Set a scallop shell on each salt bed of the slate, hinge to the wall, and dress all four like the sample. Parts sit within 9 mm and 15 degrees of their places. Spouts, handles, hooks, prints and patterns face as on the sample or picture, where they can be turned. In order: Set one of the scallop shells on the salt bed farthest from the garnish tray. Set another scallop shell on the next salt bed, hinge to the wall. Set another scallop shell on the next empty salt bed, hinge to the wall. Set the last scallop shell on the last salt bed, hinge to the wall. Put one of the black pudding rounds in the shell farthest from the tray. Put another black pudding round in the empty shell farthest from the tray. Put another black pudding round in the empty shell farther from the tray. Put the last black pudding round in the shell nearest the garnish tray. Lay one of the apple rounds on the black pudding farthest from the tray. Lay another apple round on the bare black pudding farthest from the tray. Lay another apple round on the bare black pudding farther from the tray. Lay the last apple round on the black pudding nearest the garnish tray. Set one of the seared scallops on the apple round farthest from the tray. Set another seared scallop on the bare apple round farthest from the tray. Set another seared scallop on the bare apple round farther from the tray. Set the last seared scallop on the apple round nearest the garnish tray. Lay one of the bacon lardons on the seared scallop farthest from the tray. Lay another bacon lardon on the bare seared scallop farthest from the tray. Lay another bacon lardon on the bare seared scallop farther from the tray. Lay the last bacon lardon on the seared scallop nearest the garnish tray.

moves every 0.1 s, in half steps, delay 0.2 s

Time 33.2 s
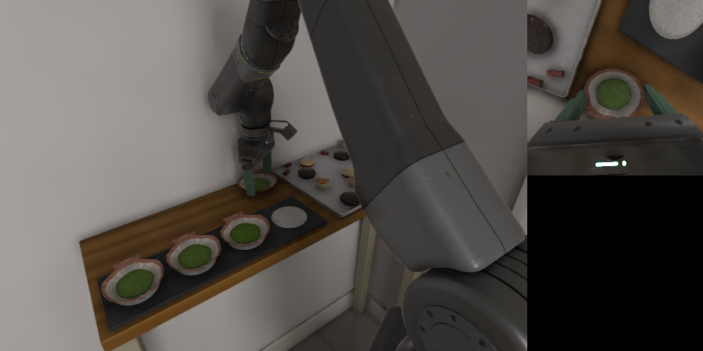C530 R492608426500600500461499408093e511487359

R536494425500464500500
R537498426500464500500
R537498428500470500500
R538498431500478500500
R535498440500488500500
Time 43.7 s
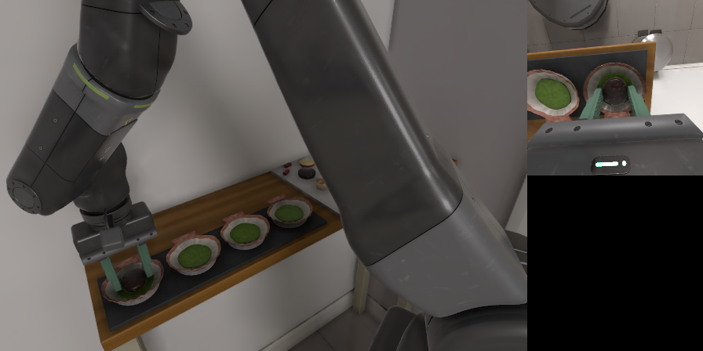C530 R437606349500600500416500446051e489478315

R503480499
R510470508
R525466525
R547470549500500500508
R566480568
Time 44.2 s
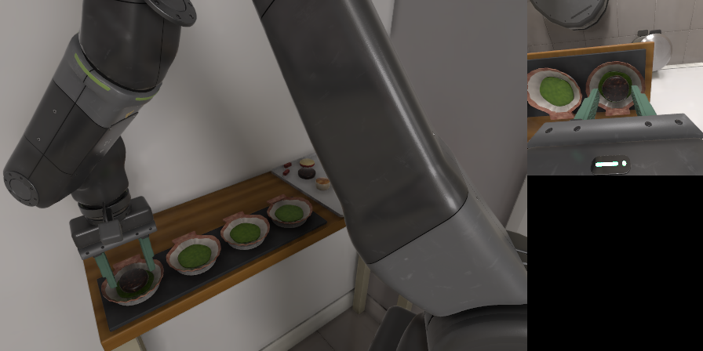C530 R438603349500600500416500446053e491476315

R575490578
R576494581
R577498579
R577500579
R576498581
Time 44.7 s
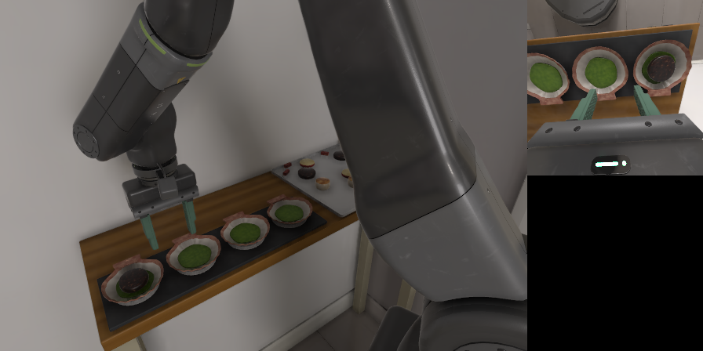C530 R455598367500600500416500446061e501473323

R576498581
R577500579
R577500579
R577498579
R575498578
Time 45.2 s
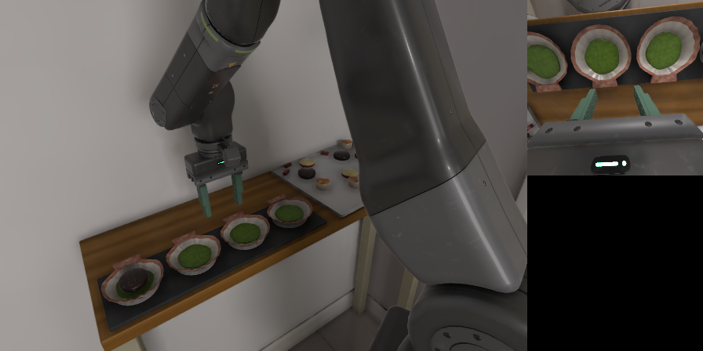C530 R475598389500600500416500446061e509473334

R575498578
R575498578
R577498579
R577498579
R575500578
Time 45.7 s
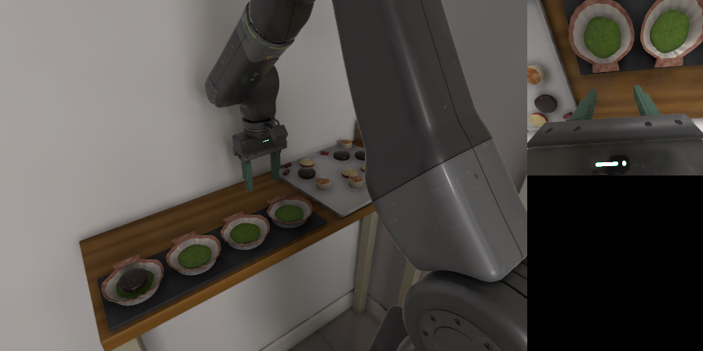C530 R496598412500600499416500446061e517476347

R575500578
R569502572
R560506560
R544508544
R526510528
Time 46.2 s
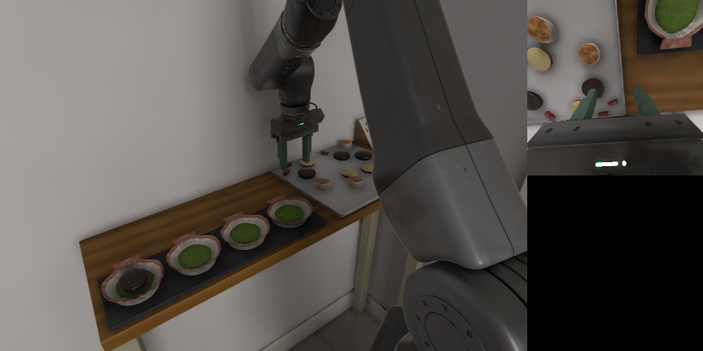C530 R516599433500600499416500446061e525483361

R515510513
hold
hold
hold
R499514496
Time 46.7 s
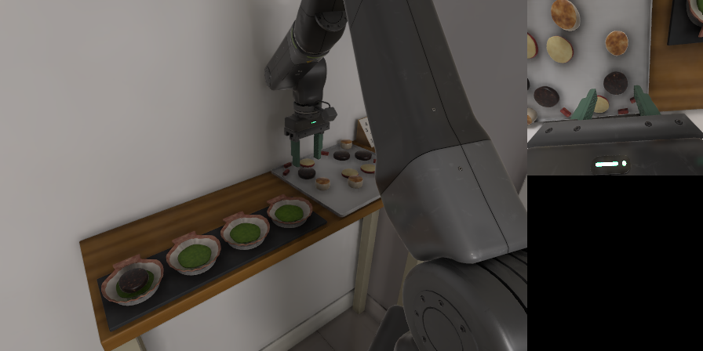C530 R523601441500600500416500446061e528487367

R499530496
R499534497
R499530497
R501522498
R501512496
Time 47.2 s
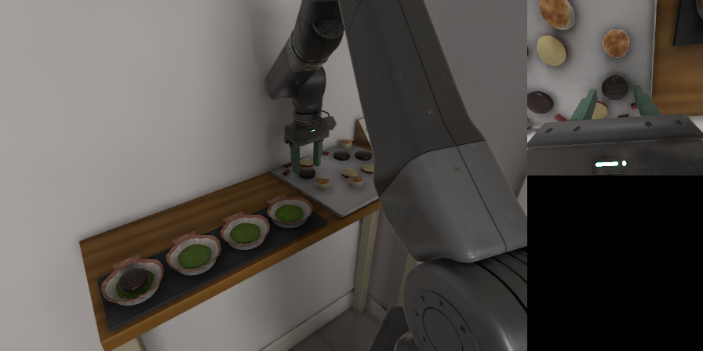C530 R523607441500600500416500446061e527489369

hold
hold
R500498500500500500480
hold
hold
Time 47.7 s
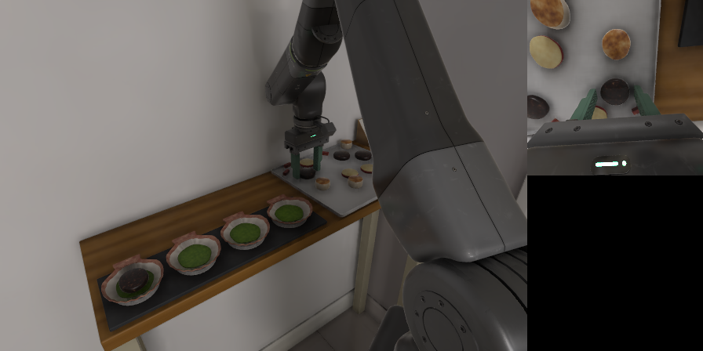C530 R523610441500600500416500446061e526491370

hold
hold
hold
R499496496
R499486496
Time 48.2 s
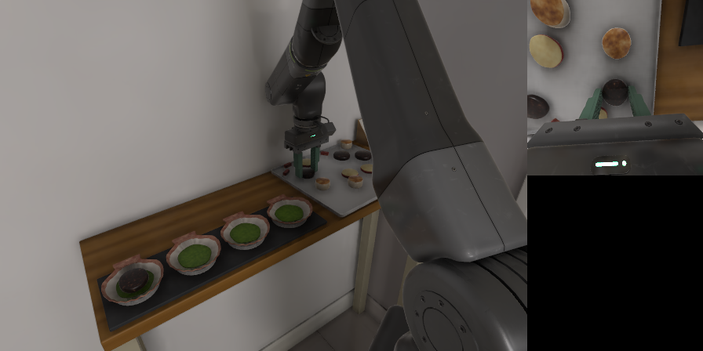C530 R523610441500600500416500446042e526491370

R499470496
R493454489
R483444475
R460448449
R443462426
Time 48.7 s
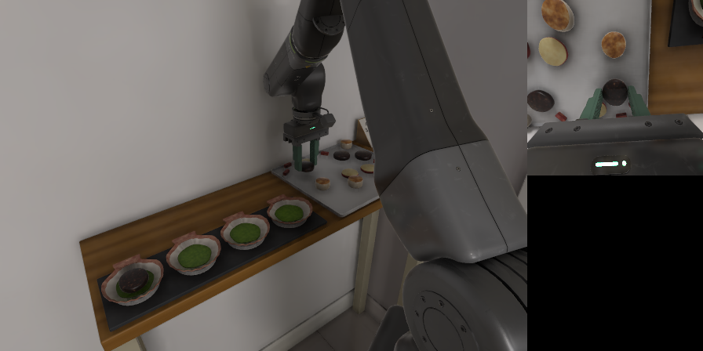C530 R522603439500600500416500446042e527488367

R432480414
R431492411
R431496411
R431498411
R431498411
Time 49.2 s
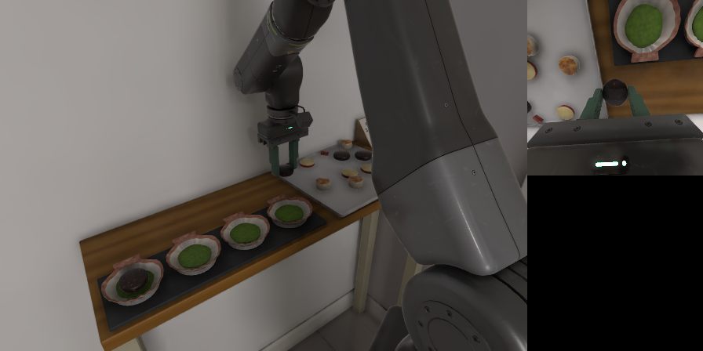C530 R505596419501600500416500446042e521478352

R431498411
R431498411
R431498411
R433498412
R433498412
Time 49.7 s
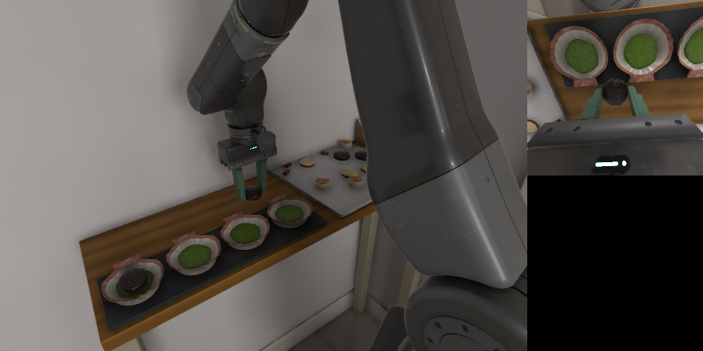C530 R486596395501600500416501446042e515472337

R431500411
R432502414
R441504425
R453506440
R470512458
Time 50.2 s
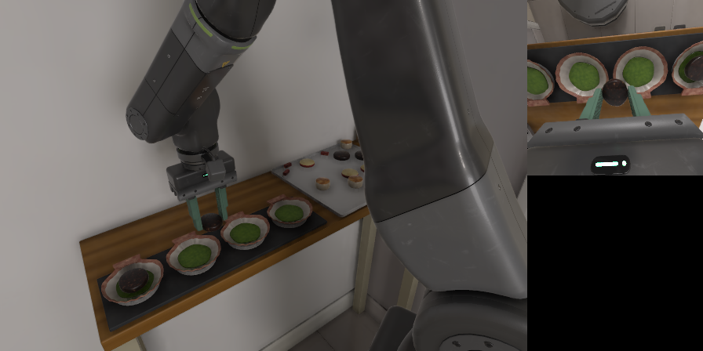C530 R467597372501600500416501446042e508470325

R483512475
R493508489
hold
hold
hold
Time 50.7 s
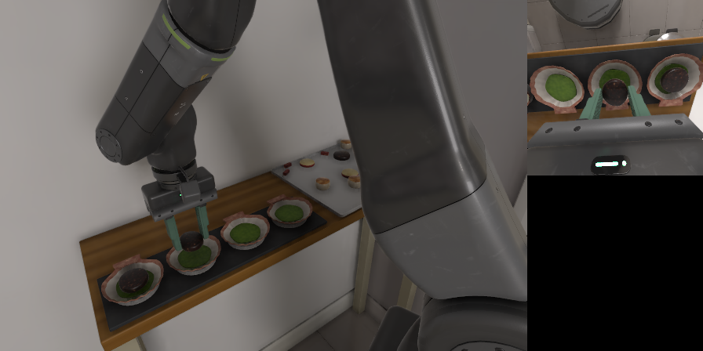C530 R461599364501600500416500446042e504471321

R501498498
R501500498
R503512499
R503524499
R502526501
R502522501
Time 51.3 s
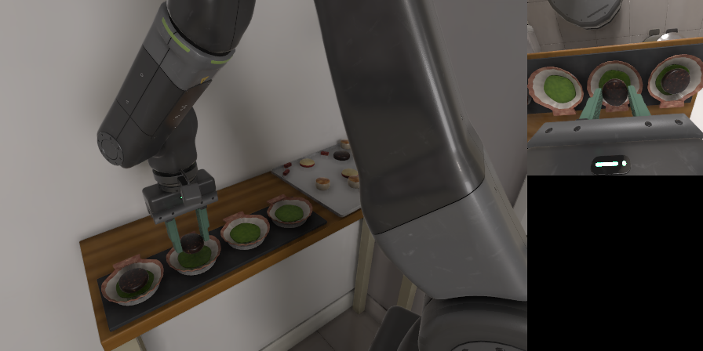C530 R461601363500600500416500446042e503471321

R503516499
R501510498502500501511
hold
hold
hold
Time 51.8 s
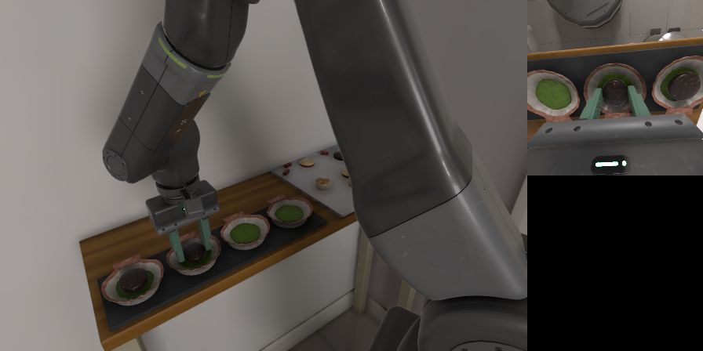C530 R461606364500600500416500446042e499474323

hold
hold
R503496499
R503486499
R506476502
R518468516
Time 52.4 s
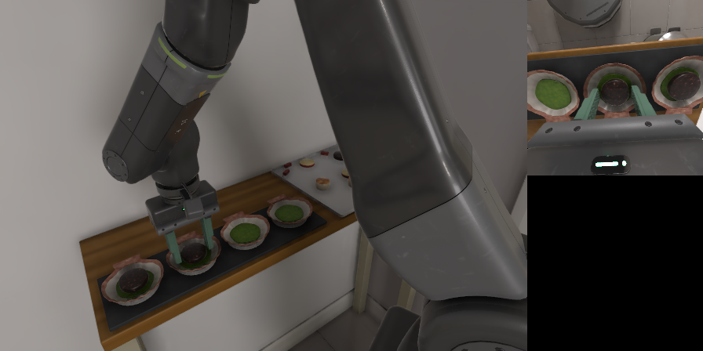C530 R461606364500600500416500446053e500474323

R534466537500500500508
R554474558
R568484574
R574492580
R574498580502500501500
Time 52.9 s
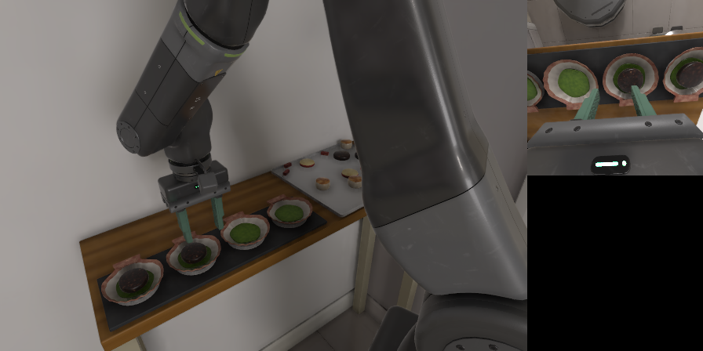C530 R468599371500600500416500446053e507471324

R574500580
R574500580502500501500
R573500579502500501500
R573500579
R574498580502500501500
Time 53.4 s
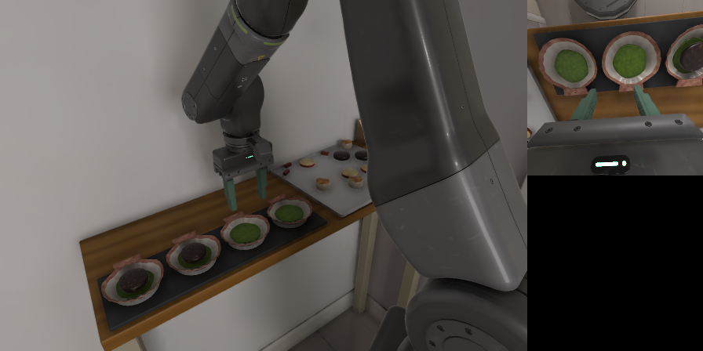C530 R488598394499600501416500446061e515472336

R575498578504500501500
R573498577
R573498579
R573500579503500499500
R573498579
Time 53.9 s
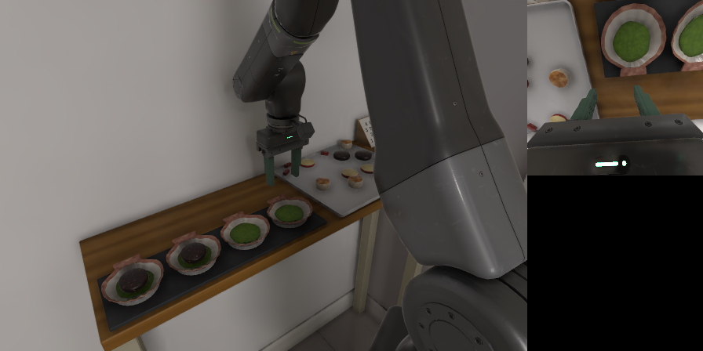C530 R508598416498600502416499446061e523475348

R573498577502500501500
R573498577504500501500
R573498579
R573498579
R573500579502500501500
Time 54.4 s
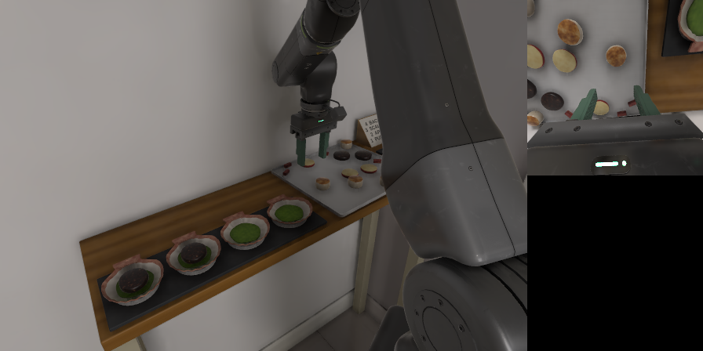C530 R528598438497600503416499446061e531483362

R571500577
R562502565
R550506553504500501500
R533510534
R521510520
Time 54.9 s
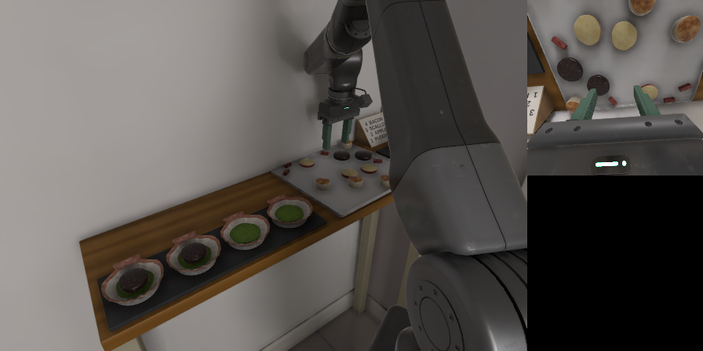C530 R546598458497600504416499446061e540495376

R508506507
hold
R501498498
hold
R501502498
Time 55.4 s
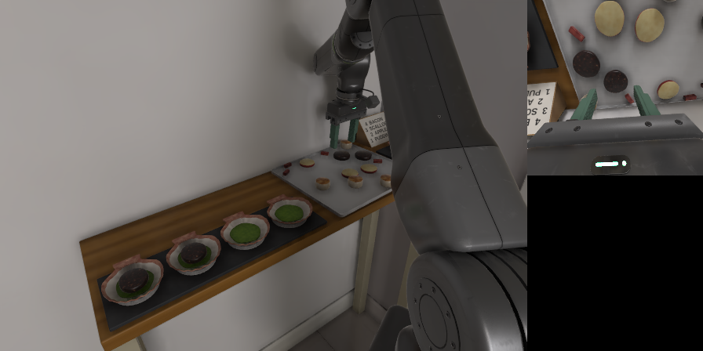C530 R552601465496600505416500446061e543499380

R499514497
R497528497
R497534497
R499530496
R501520496
R501512498
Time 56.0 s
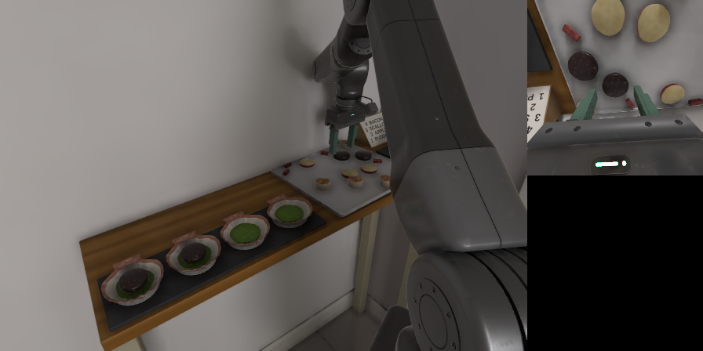C530 R552607465496600505416500446061e542501382

hold
hold
R501498496500500500480
R501498496
hold
hold
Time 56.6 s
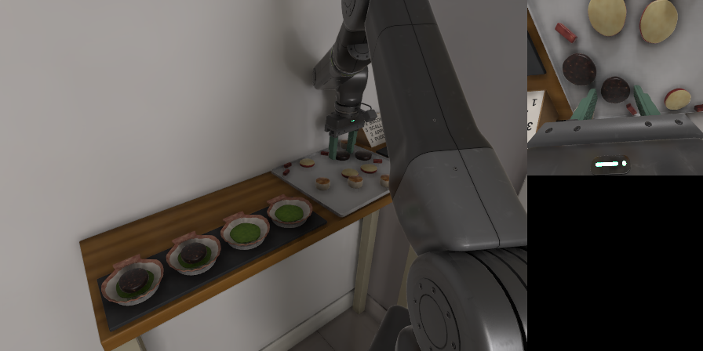C530 R552610465496600505416500446061e542503383

hold
hold
R499496497
R499484497
R499470496
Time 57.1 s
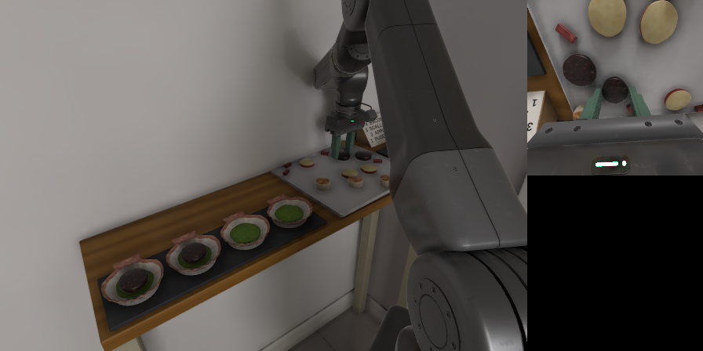C530 R552610465496600505416500446042e542503383

R494454487
R483444475
R462448451
R445462426
R436478415
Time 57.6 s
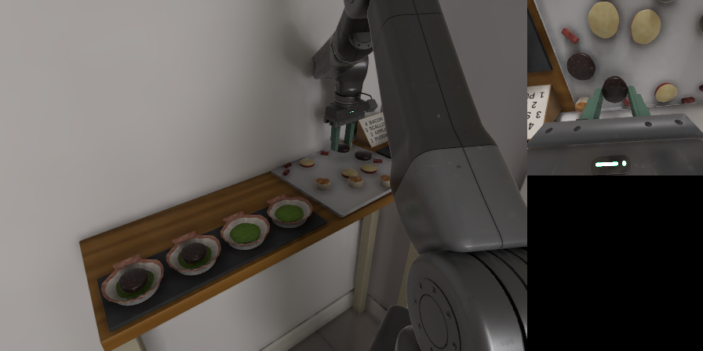C530 R550601463496600505416500446041e542497379

R433490412
R433496412
R433498412
R433498412
R433498412
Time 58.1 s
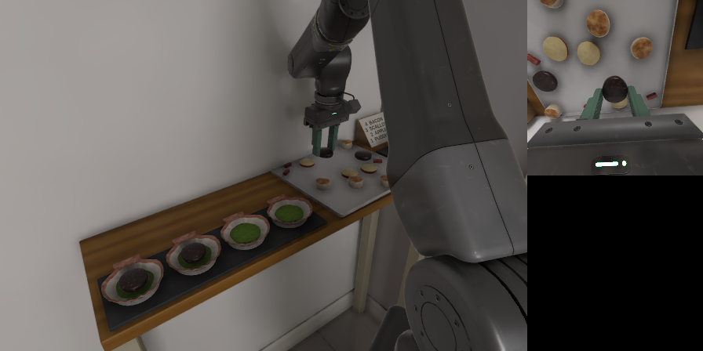C530 R533596441496600506416500446041e534483363

R433498412
R433498412
R433498412
R433498412
R433498412
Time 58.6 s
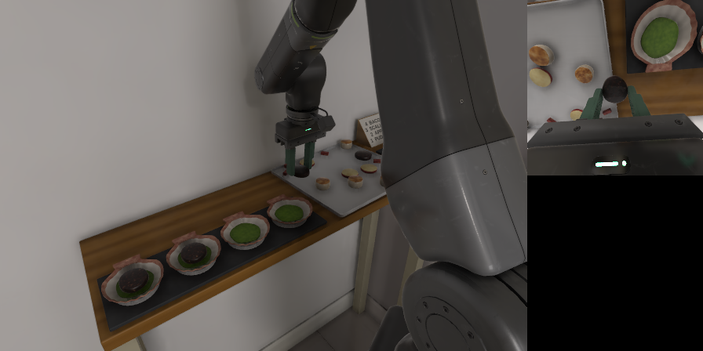C530 R516596420496600506416500446041e526474347

R434498413
R434500413
R434502413
R441504423
R453506438
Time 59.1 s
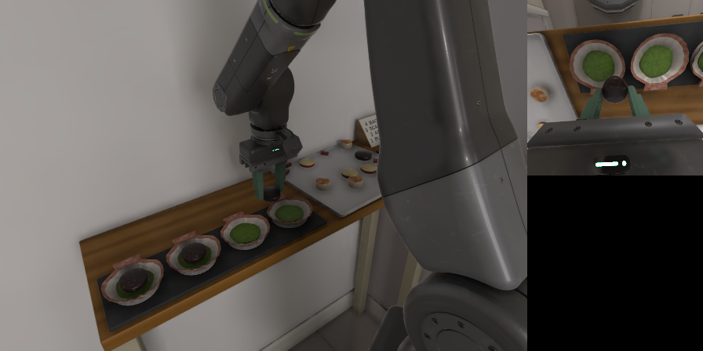C530 R496596394496600506416500446041e520469333

R469510460
R483512475
R493508489
hold
hold
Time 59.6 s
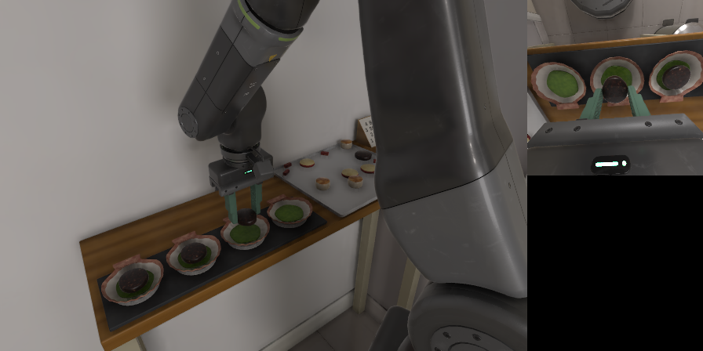C530 R484599379496600506416500446041e516468326

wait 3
R502500501
hold
hold
R501498498
hold
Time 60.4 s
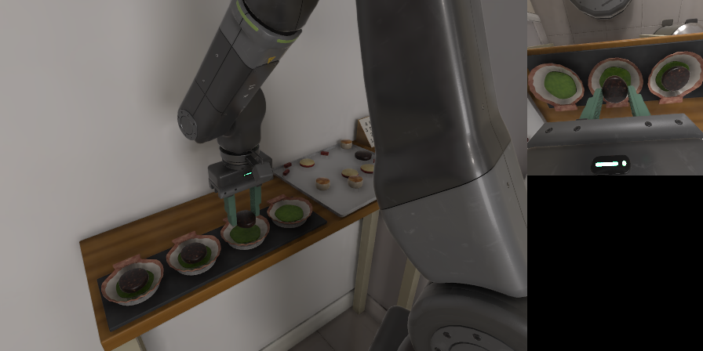C530 R484599379496600505416500446041e515468327

R501506498
R500520500
R500526500
R501526498
R501520498
R501512498
R501506498500500500512
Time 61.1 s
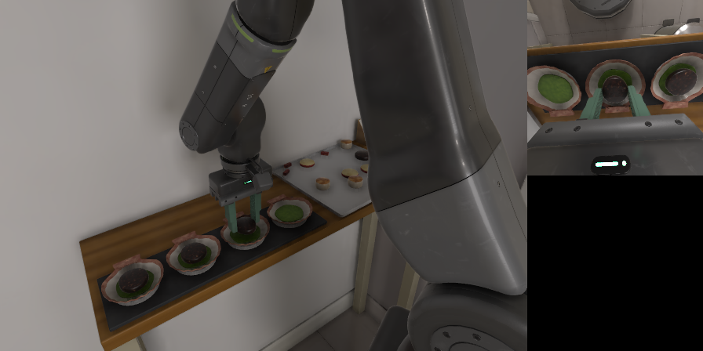C530 R484604379496600505416500446041e512470329

hold
hold
hold
R500492500
R503480499
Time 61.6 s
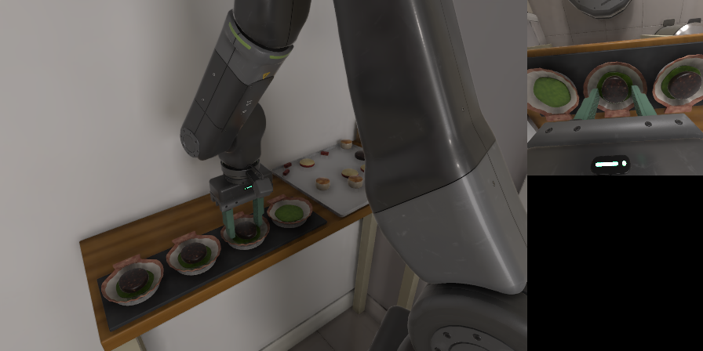C530 R484606379496600505416500446053e511471331

R512470508
R528466524
R546472545500496500507
R562480561500490500500
R572490568501482498500
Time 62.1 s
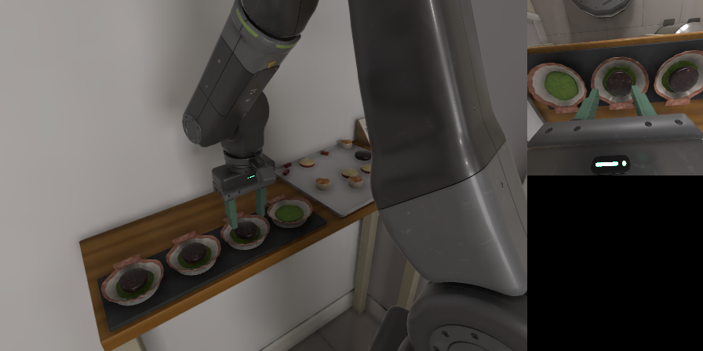C530 R487601382496600505416500446053e515469329

R573496571501476498500
R573500571499474497500
R575500572499474497500
R573500571501474498500
R573498571501474498500
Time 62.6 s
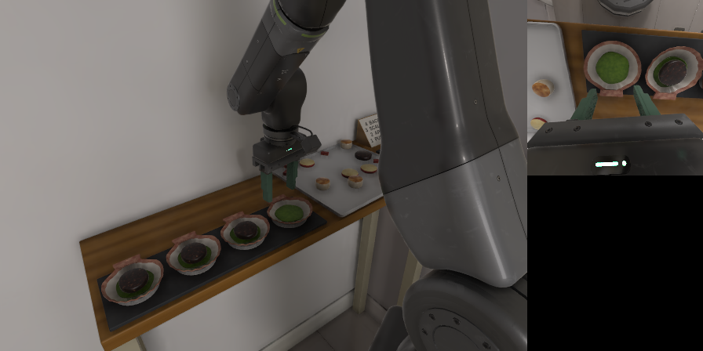C530 R505598401496600504427500432060e523470339

R573498571499474497500
R573498571499474497500
R573498571501474498500
R573500571501474498500
R572500568501472498500
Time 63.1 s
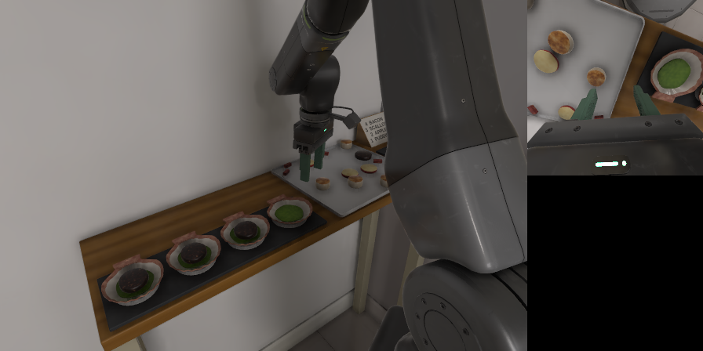C530 R525598421497600501446499416060e531476352

R572498568501472498500
R573496571501474498500
R573498571501474498500
R573500571501474498500
R571500570501474498500
